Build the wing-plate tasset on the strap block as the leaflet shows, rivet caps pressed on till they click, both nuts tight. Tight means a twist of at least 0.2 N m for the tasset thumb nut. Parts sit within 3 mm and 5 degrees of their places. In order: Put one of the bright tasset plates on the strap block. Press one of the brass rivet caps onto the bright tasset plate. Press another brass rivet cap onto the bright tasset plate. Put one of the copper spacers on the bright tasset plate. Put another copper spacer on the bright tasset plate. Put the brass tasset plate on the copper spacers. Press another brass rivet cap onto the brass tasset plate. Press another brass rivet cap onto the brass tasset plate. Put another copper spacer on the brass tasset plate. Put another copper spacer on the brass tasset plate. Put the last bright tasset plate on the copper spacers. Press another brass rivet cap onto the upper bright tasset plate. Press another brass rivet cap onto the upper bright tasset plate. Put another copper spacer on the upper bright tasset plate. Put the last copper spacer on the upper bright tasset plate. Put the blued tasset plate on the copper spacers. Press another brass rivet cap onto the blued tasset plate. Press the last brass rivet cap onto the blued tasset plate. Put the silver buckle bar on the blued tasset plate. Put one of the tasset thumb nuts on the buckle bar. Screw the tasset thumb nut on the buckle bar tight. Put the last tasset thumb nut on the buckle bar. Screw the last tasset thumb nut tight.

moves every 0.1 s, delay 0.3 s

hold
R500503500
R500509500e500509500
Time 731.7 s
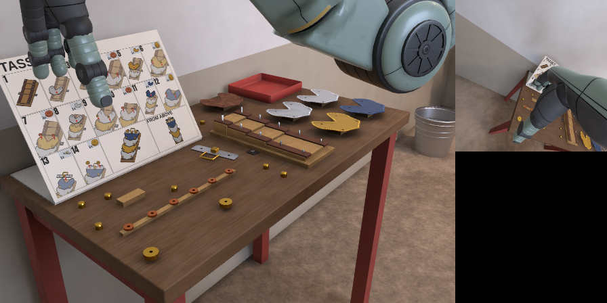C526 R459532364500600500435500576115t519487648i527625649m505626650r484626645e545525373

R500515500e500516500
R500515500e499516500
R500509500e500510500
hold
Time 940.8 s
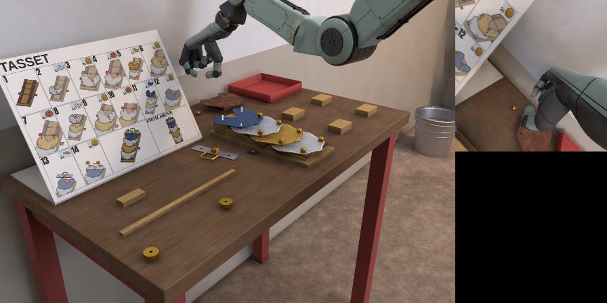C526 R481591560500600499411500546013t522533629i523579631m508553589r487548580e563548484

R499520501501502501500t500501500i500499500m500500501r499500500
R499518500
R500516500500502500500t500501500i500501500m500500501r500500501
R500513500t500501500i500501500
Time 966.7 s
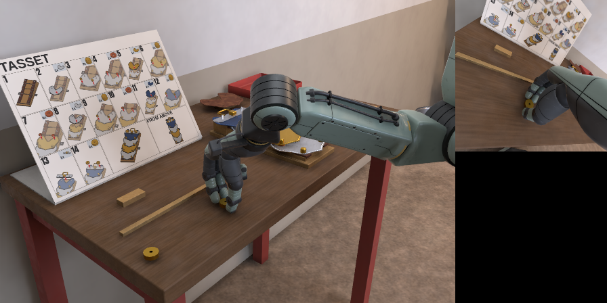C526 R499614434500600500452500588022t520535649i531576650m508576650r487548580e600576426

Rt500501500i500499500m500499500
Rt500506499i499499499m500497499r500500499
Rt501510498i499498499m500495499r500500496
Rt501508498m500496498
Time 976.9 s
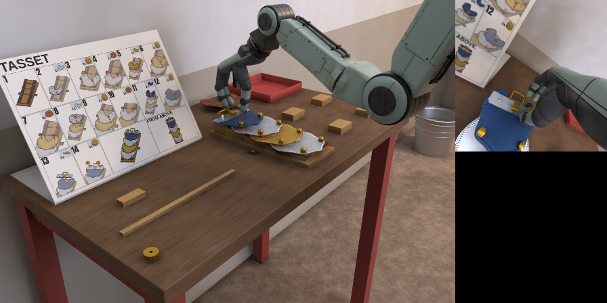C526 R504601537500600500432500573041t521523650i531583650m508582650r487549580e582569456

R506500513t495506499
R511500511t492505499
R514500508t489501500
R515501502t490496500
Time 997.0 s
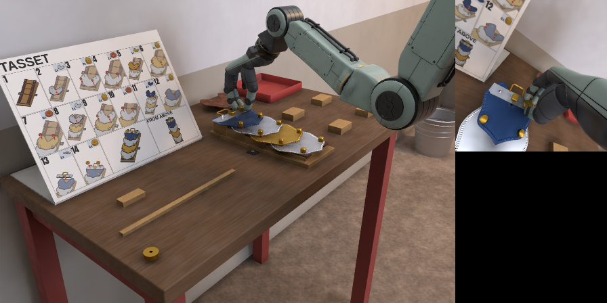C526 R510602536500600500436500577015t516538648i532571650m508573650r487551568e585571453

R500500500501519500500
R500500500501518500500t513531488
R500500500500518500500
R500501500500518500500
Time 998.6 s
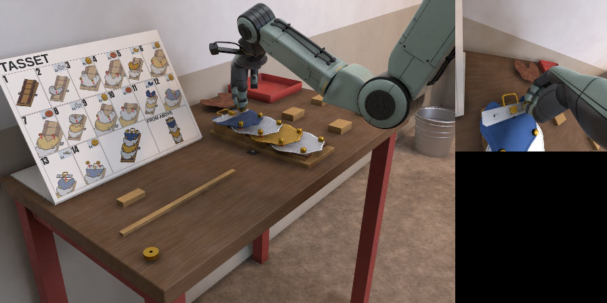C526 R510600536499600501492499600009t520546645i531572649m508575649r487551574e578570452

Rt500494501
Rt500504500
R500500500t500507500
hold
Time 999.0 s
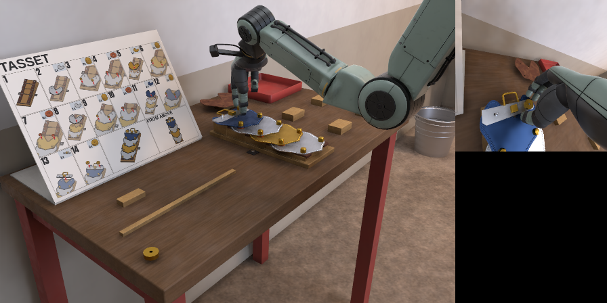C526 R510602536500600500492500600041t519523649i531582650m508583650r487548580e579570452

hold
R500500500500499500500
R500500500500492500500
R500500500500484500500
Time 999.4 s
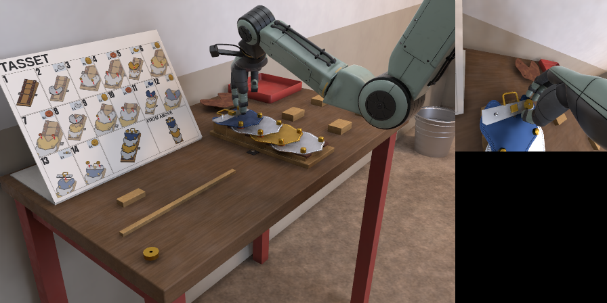C526 R510602536500600500491500600034t520529649i531582650m508583650r487548580e579570452

R500500500500476500500
R500500500500469500500
R501500500500467501500
R501500501500467501500
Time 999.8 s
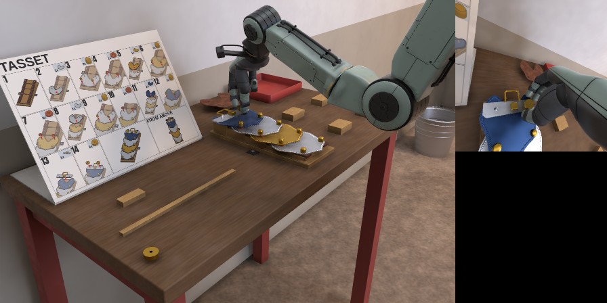C526 R509602535501600500469500595034t520529649i531582650m508583650r487548580e582571451

R501500501500468501500
R500500501500475501500
R500499501499488500500
R500500500499497500500
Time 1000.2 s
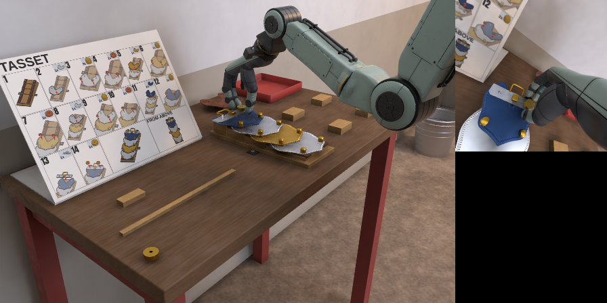C526 R510602535501600501431500573034t520529649i531582650m508583650r487548580e585571453

R500500499
Rt500504500i500498501m500496500
Rt500506500i500496501m500495500
Rt500506500i500495500m500495500
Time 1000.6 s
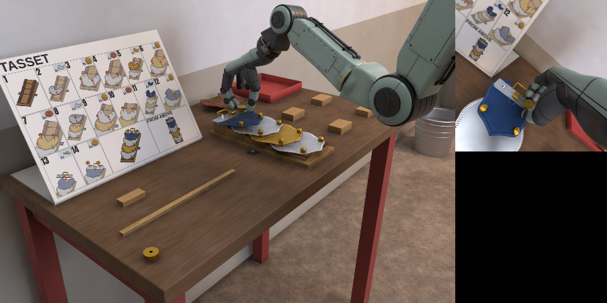C526 R510602536500600500420500560034t520529649i531582650m508583650r487548580e585570456

Rt500506500i500493500m500495500
Rt500505500i500493500m500495500
Rt500501500i500494500m500495500
Rt500500499i500493499m500499499
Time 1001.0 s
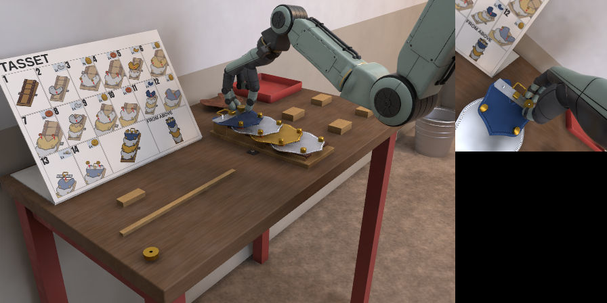C526 R510602536500600500420500560024t520535649i531578650m508578650r487548580e586570455

Rt500509497i499495498m500497498
Rt502522493i498491496m500492496r500500497
Rt503533488i497486494m499487494r500500496
Rt504535487i497484494m499486494
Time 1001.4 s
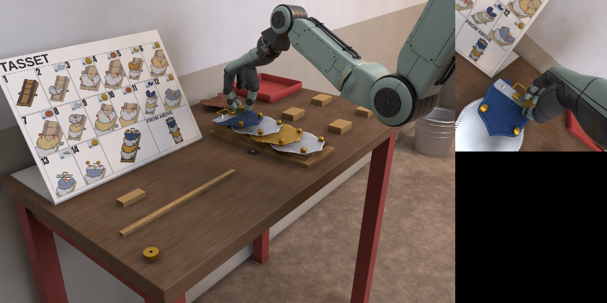C526 R510602536500600500420500560018t519536649i531572651m508574649r487548580e585570456

Rt504533487m499485494r500500496
hold
Rr500500497
Rr500501497
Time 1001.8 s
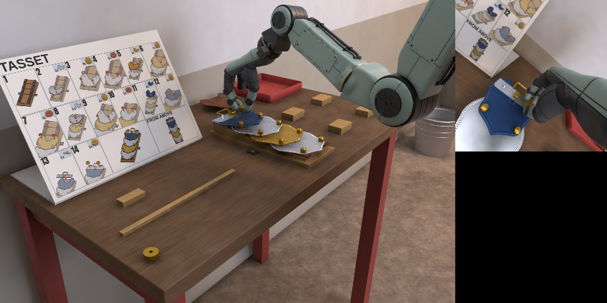C526 R510602535500600500420500560014t519539649i531571650m508573649r487548575e586570455

R500500501500504500500
R499500501500512500500r500501497
R499500501500517500500
R500500501500519500500t506533487r500501497
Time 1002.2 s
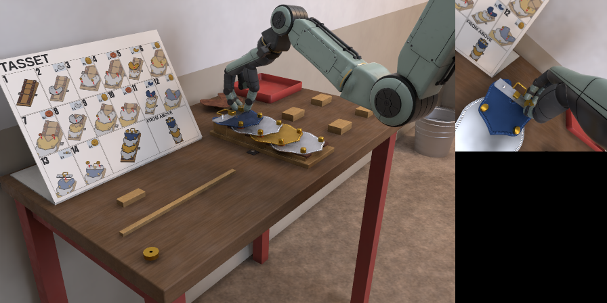C526 R510602535500600500421500562014t519539649i531571650m508573649r487549571e586570455

R500500501501519500500
R500500501501519500500
R500500502500519500500t511533487m499484493r500502499
R501500502500519500500
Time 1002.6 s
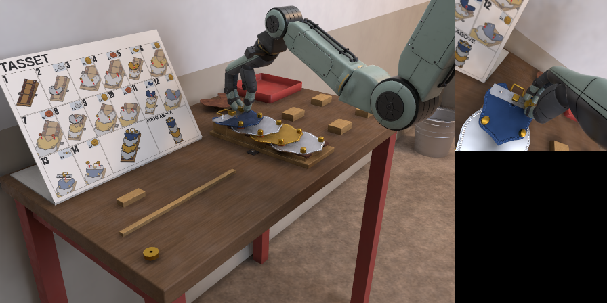C526 R510602535500600500438500578013t515540648i531570649m508574650r487550568e585571453

R501500502500519499500t516533487i497488495m499482492
R501500502500519499500
R502500502500520500500
R502500502500520500500t519533487m499480491
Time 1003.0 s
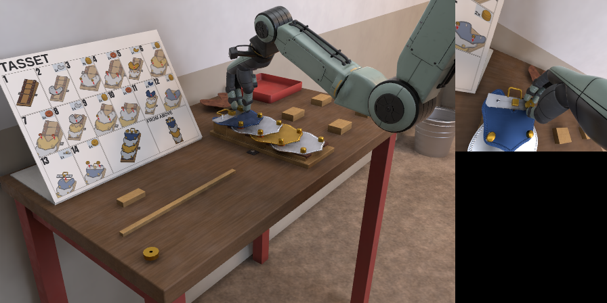C526 R509602535499600500461500592013t511540648i532568649m507575650r487552567e584571451

R504500502500516499500t509532487i497490496
hold
Rt497521491i498491497m499477489
Rt494519491m500483492
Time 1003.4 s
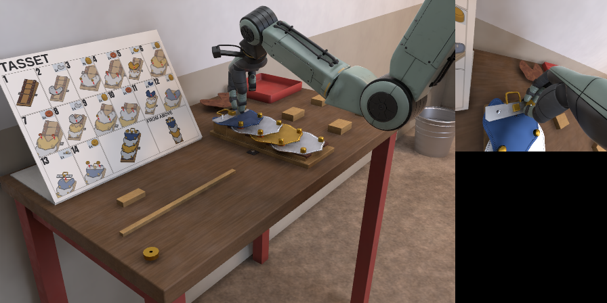C526 R508602535499600500487499599010t523543648i531566648m507577651r487552567e580570451

Rt493520491i498488496
Rt496516493i498491496m501489495r500499501
Rt493501499i499502499m500498498r500498505
Rt490484503i501511501m500508501r500498507
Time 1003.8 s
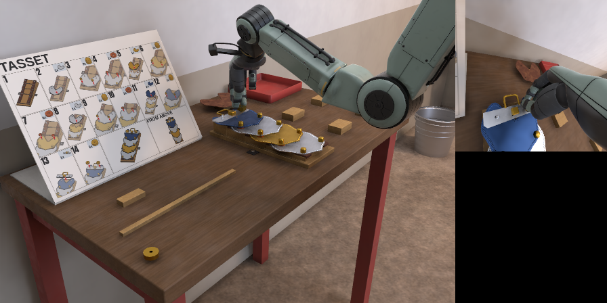C526 R508601536499600501491499600000t531552645i530565649m507571648r487552567e578569452

Rt489478504i501516502m500511502r500496509
Rt487474504m501511501r500498508
Rt485474503m500505500
Rt492489500m500501500
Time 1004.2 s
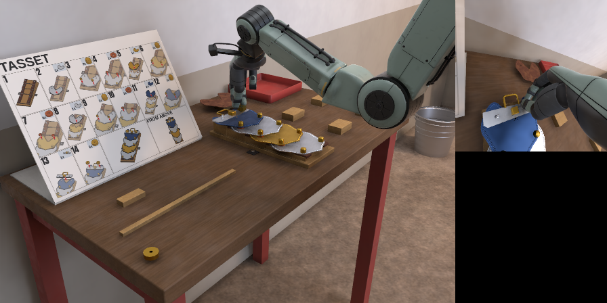C526 R509601536499600501491499600011t531547646i531576649m508578649r487549574e578569452

Rt499501500
R499500500t502506500
Rt503506500
hold
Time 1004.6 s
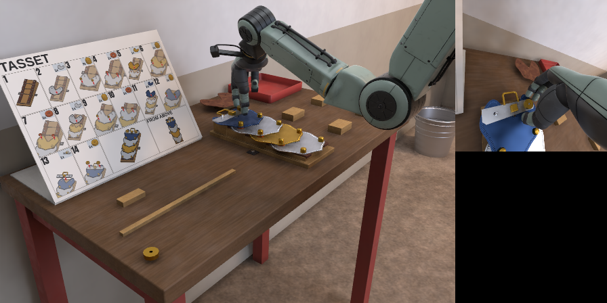C526 R510602536500600500491500600041t516523649i531582650m508583650r487548579e579570451

hold
R500500500500493500500
R500500500500484500500
R501500500500475500500
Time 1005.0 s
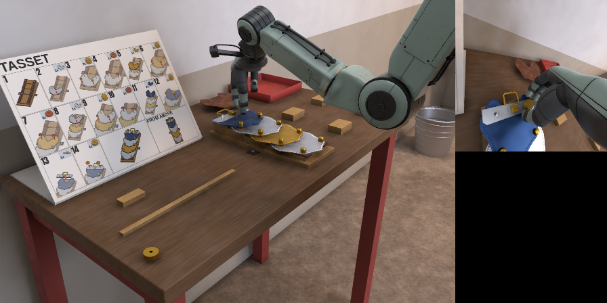C526 R510602536500600500491500600034t519530649i531582650m508583650r487548579e579570452

R501499500500469500500
R501500500500467501500
R500500501499467501500
R501500501499468500500
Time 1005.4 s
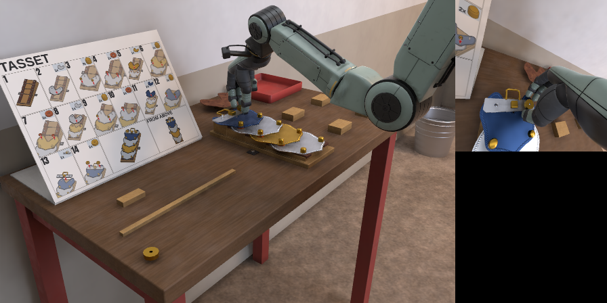C526 R510602535501600500463500593034t519530649i531582650m508583650r487548579e582571451

R501500501500475501500
R500500500500488501500
hold
hold
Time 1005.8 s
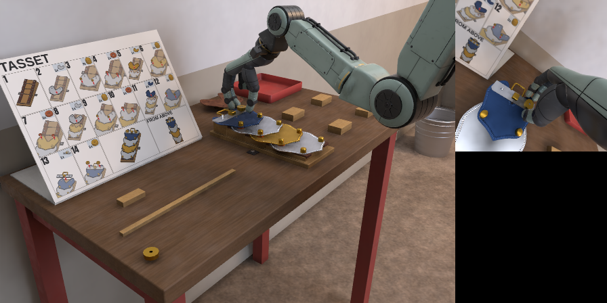C526 R510602536501600500424500565034t519530649i531582650m508583650r487548579e585571454

Rt500503500i500495500m500496500
Rt500505500i500494500m500495500
Ri500493500m500495500
Rt500504500i500493500m500495500
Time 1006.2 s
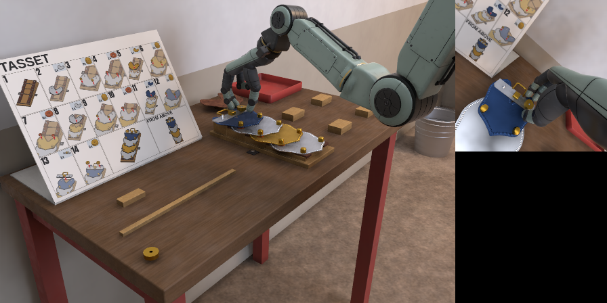C526 R510602536500600500420500560034t519530649i531582650m508583650r487548579e586570455

Rt500504500i500493500m500495500
Rt500504500i500493500m500495500
Rt500499500i499498499m500495500
Rt501511497i498492497m500495498r500500499
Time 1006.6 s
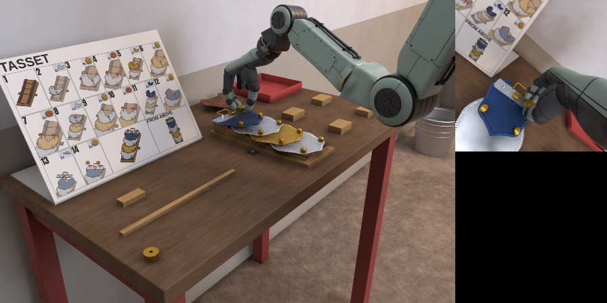C526 R510602536500600500420500560019t519536649i531573651m508575650r487548579e586570455

Rt502524492i497487495m500491495r500500497
Rt504533487i497482493m499486492r500500496
Rr500500496
Rt504532488r500500497
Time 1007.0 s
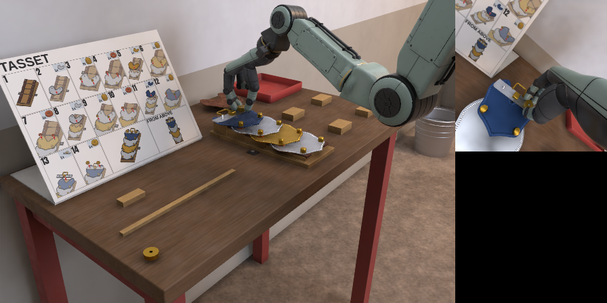C526 R510602536500600500420500560017t519536649i531572650m508573650r487548579e585570455

Rt503528489i497484494m500488494r500500497
Rt502522493i497487496m500491497r500501497
Rr500501497
R500500500500504500500m500491496r500501497
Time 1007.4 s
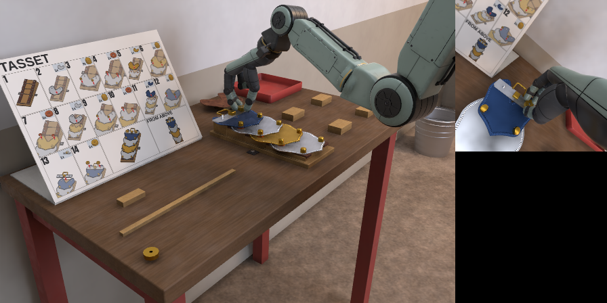C526 R510602536500600500420500560014t519538648i531570650m507572649r487548574e586570455

R500501500500511500500m500490495r500501497
R500501500500516500500
R500500500500518500500t504524492m499489495r500501498
R501500501500519499500t506527490i497486494m499487494r500502499
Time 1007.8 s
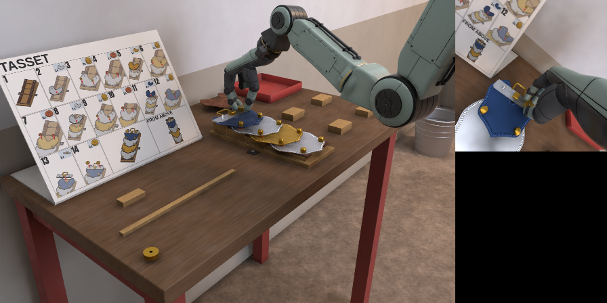C526 R510602535500600500425500566015t518538648i531570650m508573650r487550570e586571454

R501500501500519499500t509530489i497485494m499485493
R501500501500518500500t510531488i497484494m499484493
R501500501500518500500t512531488
R501500501500519499500
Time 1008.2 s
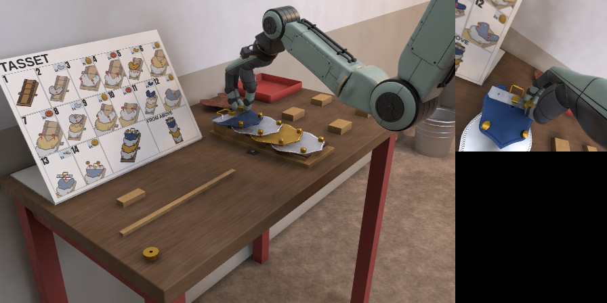C526 R509602535500600500443500582014t514538648i531568650m508574650r487551568e585571452

R501500501501519499500
R501500501500519500500
R501500500500519500500t513531488m499483492
R501500500500515499500
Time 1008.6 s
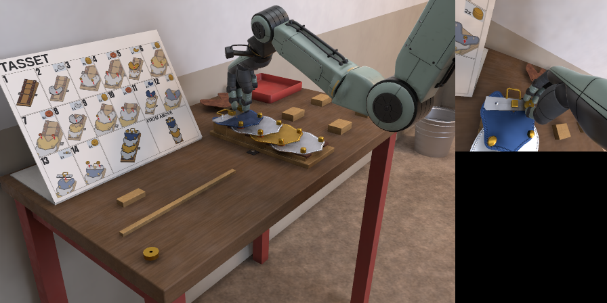C526 R509602535500600500471500596013t514539648i533568650m508574650r487552568e582571451

Rt515531488i495485493
hold
R501500501500501500500
hold
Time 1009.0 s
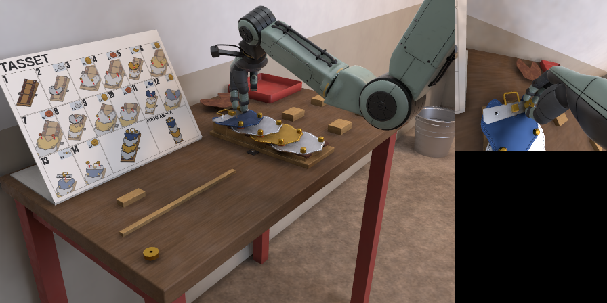C526 R509602535500600500490500600013t514539648i533568650m507574650r487552568e579570451

Rt516532488
Rt509516495i497492497m500491496
Rt499500500i500499500m500499500
Rt500499500i500501500m500501500
R502500500
Rt501500500i500501500m500501500
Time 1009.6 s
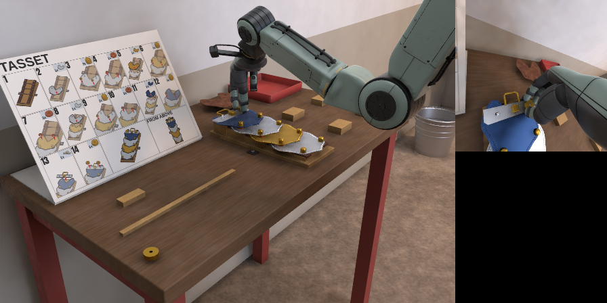C526 R509602535500600500490500600014t514538648i532568650m507574650r487552568e579570451

Rt501500500i499500500m500501500
Rt501496500i499504499m500505500r500500501
Rt504492500i499512499m500508499r500498505
Rt505492501i499514499m501507500r500497508
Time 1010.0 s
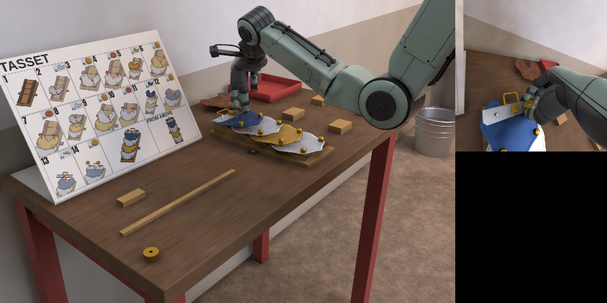C526 R510602536500600500491500600019t513536648i533571650m507576650r487552568e579570451

Rt504497501i499509500m501503500r500497508
Ri499501500m501500500r500499506
Rt501501500r500500504
Rt501501500
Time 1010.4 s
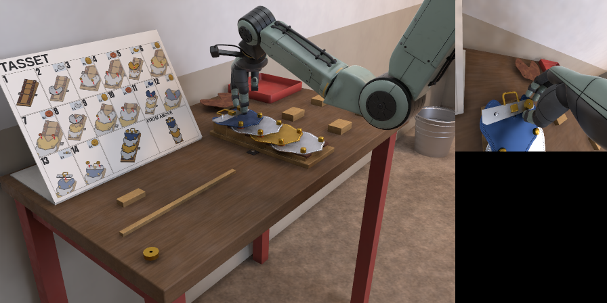C526 R510602536500600500491500600037t518528649i531585649m508583650r487549576e579570451

Rr500500501
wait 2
R500500500500492500500
R500500500500483500500
R501499500500476500500
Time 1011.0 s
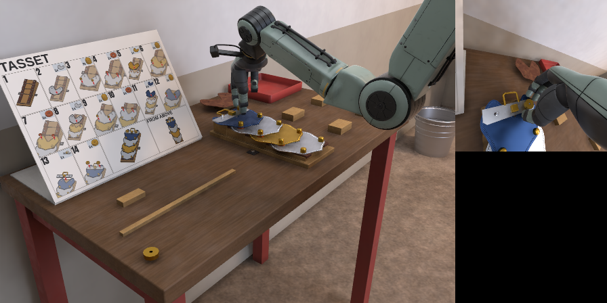C526 R510602535500600500491500600034t519530649i531583649m508583650r487549579e579570451

R501499500500470500500
R501500501500467500500
R500500501500467501500
R500500501499468501500
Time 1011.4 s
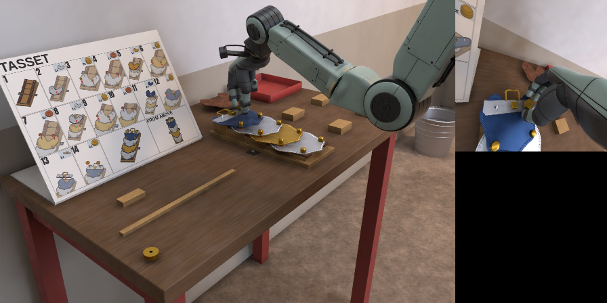C526 R510602535500600500469500595034t519530649i531583649m508583650r487549579e582571451

R500500501500475501500
R500500500500488501500
hold
hold
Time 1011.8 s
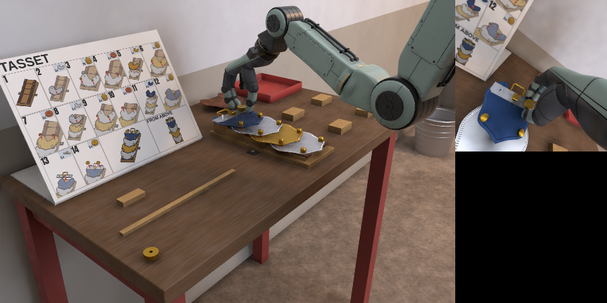C526 R510602536501600500427500568034t519530649i531583649m508583650r487549579e585571454

Rt500504500i500498501m500497500
Rt500506500i500497501m500495500
Ri500496500
Rt500505500i500494500m500495500
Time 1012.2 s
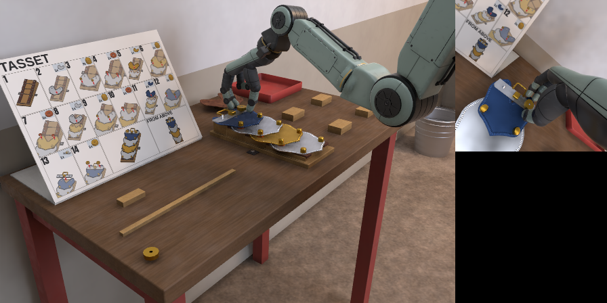C526 R510602536500600500420500560034t519530649i531583649m508583650r487549579e586570455

Rt500500499i500494500m500495500
Rt500499500i500495500m500495500
Ri500494500m500495500
Ri500494500m500501500
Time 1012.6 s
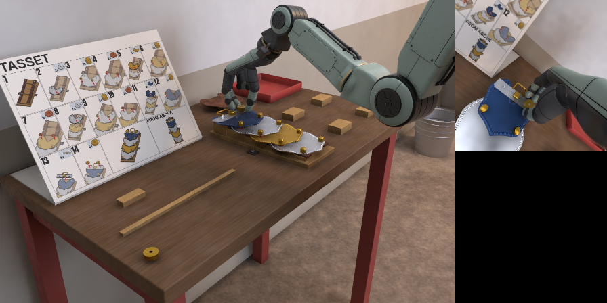C526 R510602536500600500420500560023t519535649i531577650m508576650r487549579e586570455

Ri500496500m500501500
R501500500t501513497i499495498m500494498r500500499
Rt503525492i498489495m499487495r500500496
Rt504533488i497483493m499484493
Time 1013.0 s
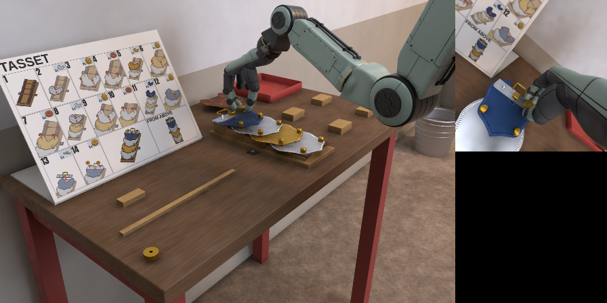C526 R510602536500600500420500560021t519534649i531572651m508574650r487549579e586570455

Rt503529490i497484494m499486494r500500496
Rt502531488i497482493m499485493r500500497
Rr500500497
Ri497485494m500485493r500501497
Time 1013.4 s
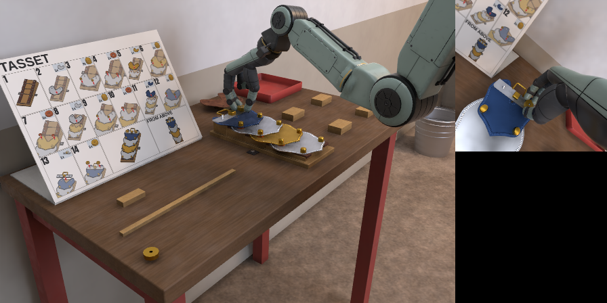C526 R510602536500600500420500560016t520537648i531572650m508572650r487549576e586570455

Rr500501497
R500500500500504499500
R500500500500511499500t501530488r500501497
R500500500500516500500
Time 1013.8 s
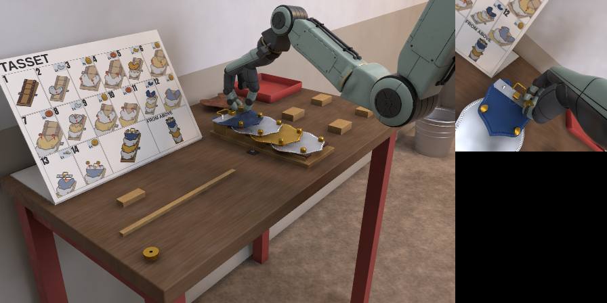C526 R510602536500600500420499560015t521538648i532570650m508572650r487549572e586570455

R501500500500518500500t501524492i497489496m499487494r500501498
R501500500500518500500t502520493i497491496m499488494r500501498
R501500501500518500500t504522493m499486494
R501500501500519500500t506525491i497489496m498484493
